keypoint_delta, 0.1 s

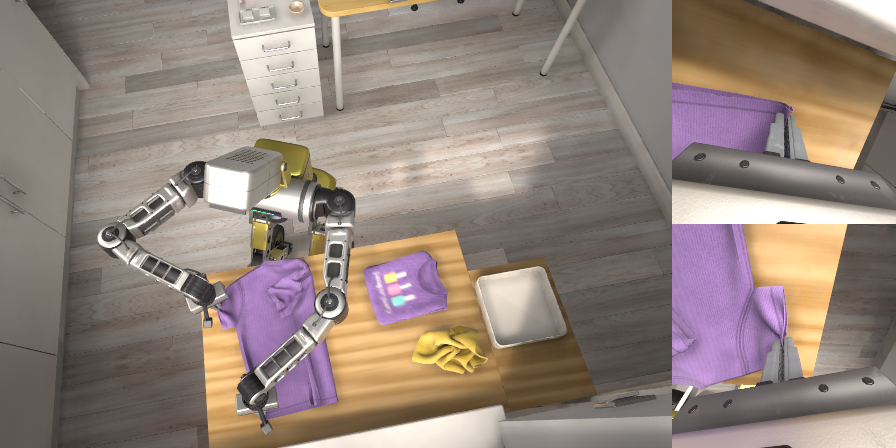R -433 1407 347, 0 100 0, -89 0 -45, 4. L -277 1430 40, -7 97 -23, -97 -11 -20, 4. Base. Camera 1459, -4 91 40, 100 4 0

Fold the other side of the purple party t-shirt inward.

R511486503504500501496500499 L508496502488497497496500499 B500500500
